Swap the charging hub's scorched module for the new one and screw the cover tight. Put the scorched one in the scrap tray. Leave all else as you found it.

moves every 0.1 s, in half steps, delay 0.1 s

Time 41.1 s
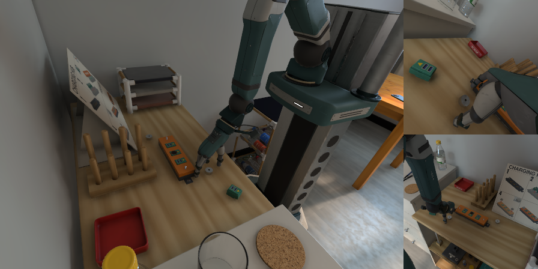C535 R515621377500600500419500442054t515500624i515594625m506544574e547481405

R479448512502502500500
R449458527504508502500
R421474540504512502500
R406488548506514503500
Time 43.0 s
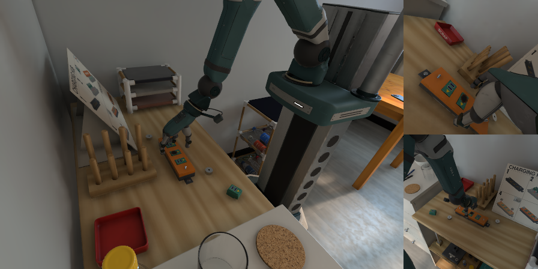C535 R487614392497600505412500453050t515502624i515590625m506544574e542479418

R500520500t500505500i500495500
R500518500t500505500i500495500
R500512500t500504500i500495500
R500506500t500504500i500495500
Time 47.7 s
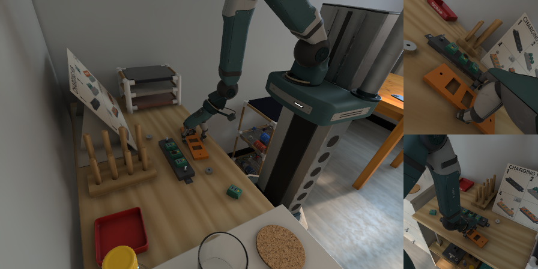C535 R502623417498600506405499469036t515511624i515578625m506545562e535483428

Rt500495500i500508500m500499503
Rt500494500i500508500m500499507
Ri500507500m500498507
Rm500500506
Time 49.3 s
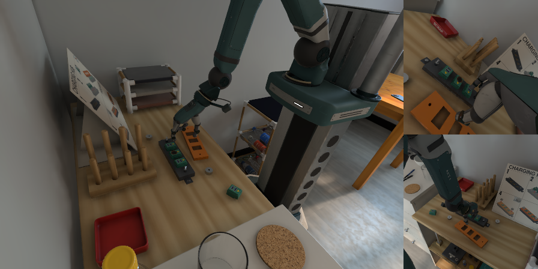C535 R492610403498600506409500459042t515508624i515586625m506544574e546473425

R468508442500490500500
R480514462
R490516481498498502500
hold
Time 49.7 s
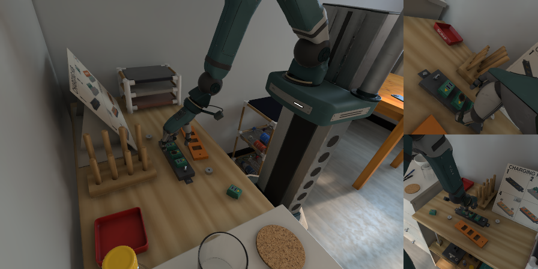C535 R487612392498600506411501454043t515507624i515586625m506544574e543477419

hold
hold
hold
hold
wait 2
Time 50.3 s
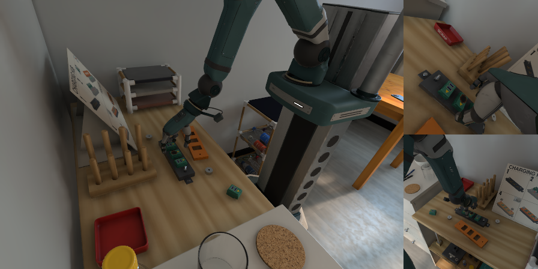C535 R487613392497600505411500454043t515507624i515586625m506544574e542479419

R500508500t500505500i500495500
R500518500
R500524500t500505500i500495500
R500524500t500504500i500495500
R500518500i500495500
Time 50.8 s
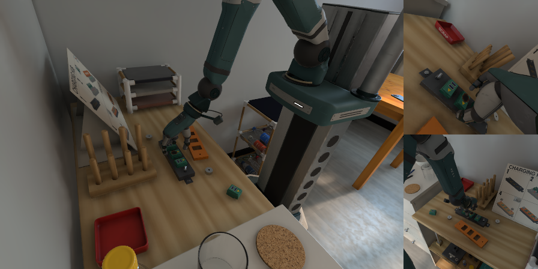C535 R487616392497600505411500454036t515511624i515582625m506544574e540481418

R500514500t500503500i500495500
Rt500504500i500495500
Rt500504500i500495500
Rt500504500i500495500
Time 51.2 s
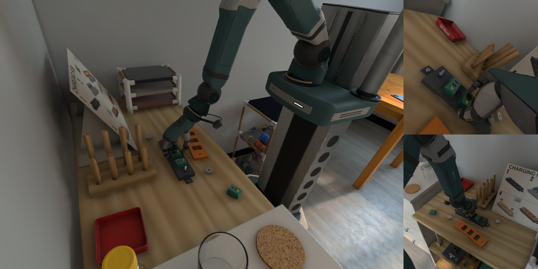C535 R486619392497600505411500454029t515515624i515575625m506543574e539483417

Rt500504500i500495500
Rt500504500i500499500
Rt500504500i500500499
Rt500504500
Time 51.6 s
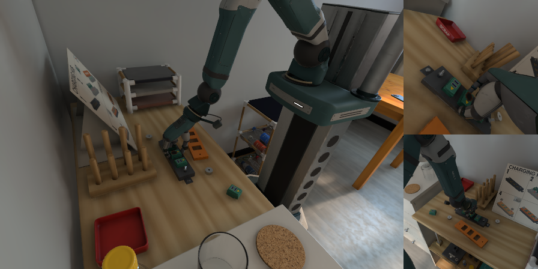C535 R486619392497600505411500454023t515521624i515573625m506543574e539483417

Rt500501500i500496500
Rt500506499i500491499m500500498
Ri501491499m500500497
Rm500500497
Rm500500497
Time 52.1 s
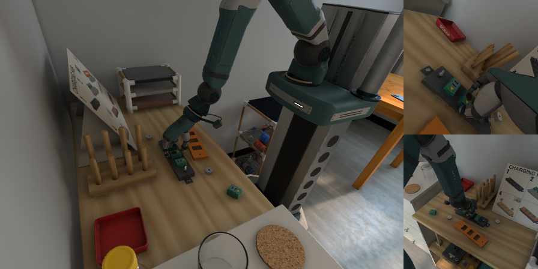C535 R486619392497600505411500454022t515521624i515572625m506543572e539483417

R500500500m500500497
R500496500
R500490500
R500480500t501508499i501492499m500500499
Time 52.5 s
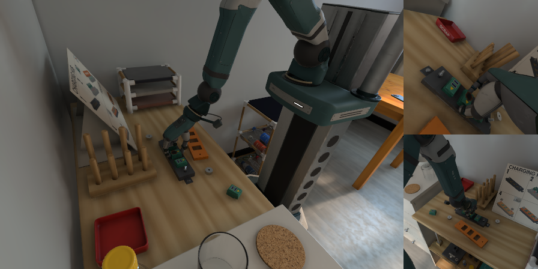C535 R487618392497600505411500454020t515522624i515571625m506543569e539483417

R501470492500498500500t501509498i501491498m500501498
R498462478500496502500t501510498i501490498
R497464451498492504500t501512498i501489498m500501498
R496478419495486506500t501513497i501488497m500500498
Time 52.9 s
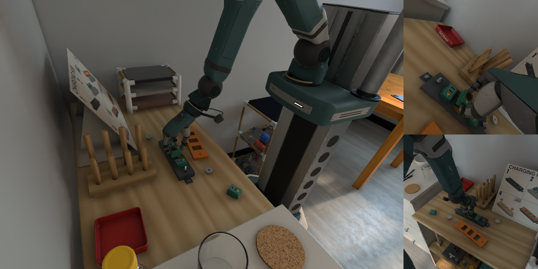C535 R486612389496600505412499452020t515522624i516570625m506544567e542479418

R497492393493482505500t501514497i501487497m500500497
R498498381493482505500
R495500379491482507500
R487500380491484507500
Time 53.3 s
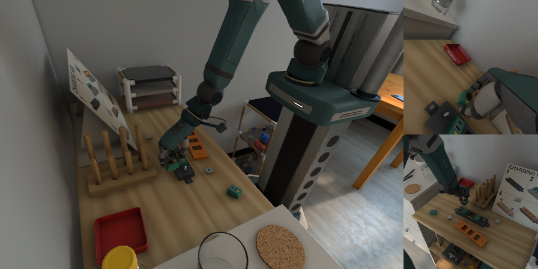C535 R486610368492600500419494442020t515523624i515570625m506545564e545480410

R472500382491488507500
R458500387489492507500
R445500394489494507500
R435500397489496507500
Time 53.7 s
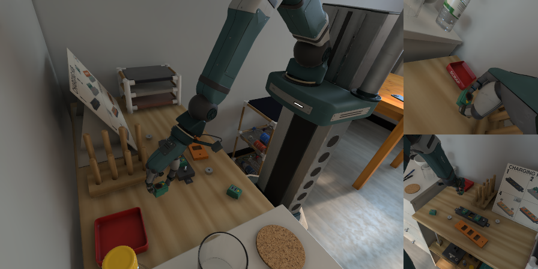C535 R479610344488599493424486436020t515523624i515570625m506545564e544487401

R431500406491498505500
R436500417491500505500
R447500432491500505500
R459500449493500505500
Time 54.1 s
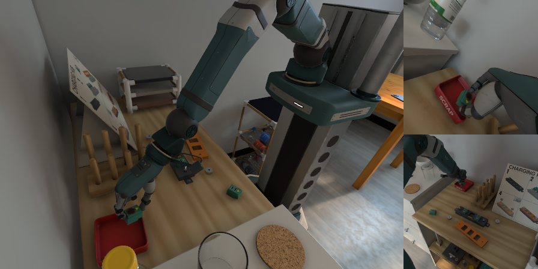C535 R466610326485598488425481436020t515523624i515570625m506545564e541499394

R473500467496500504500
hold
hold
hold
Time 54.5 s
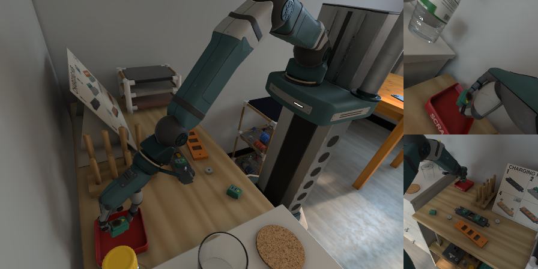C535 R462610320483598486426478437020t515523624i515570625m506545564e539506391

hold
hold
R502512502
R502526502
R502534502
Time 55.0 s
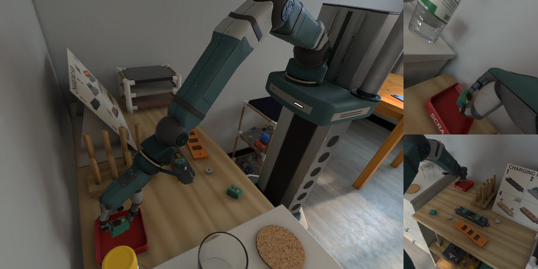C535 R462611320483597485426478437020t515523624i515570625m506545564e539506391

R500530500
R502526502
R500518500
R500512500
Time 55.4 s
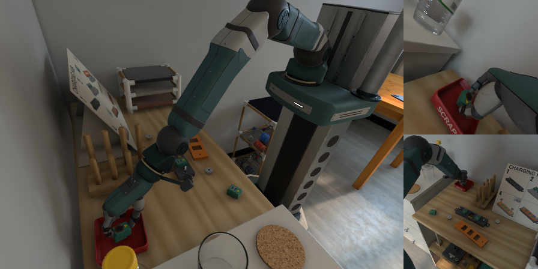C535 R462617320483597485426478437020t515523624i515570625m506545564e538511390

R500506500
hold
R500500500t500513497i502486497m500501499
hold
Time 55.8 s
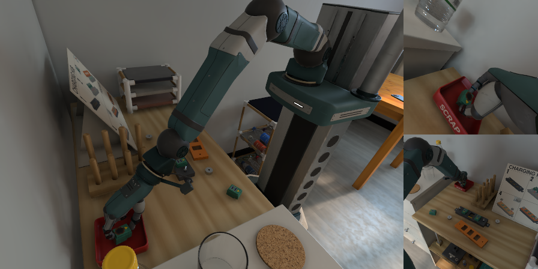C535 R462619320483597485426478437020t515523624i515570625m506545564e537512390

hold
Rt500510498i501490498
Rt500503499i500497499
Rt500499500i500501500
Rt500497500i500503500
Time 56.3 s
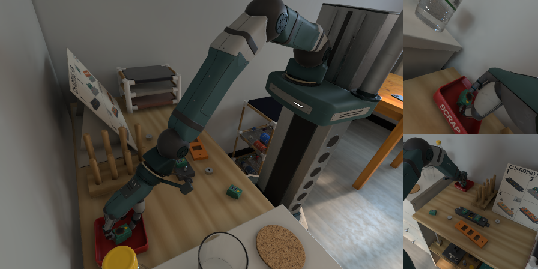C535 R462619320483597485426478437022t515522624i515571625m506546563e537512390

Rt500495500i500505500
Rt500485500i500516500m500499505
Rt500488500i500513500m500499506
Rm500500506
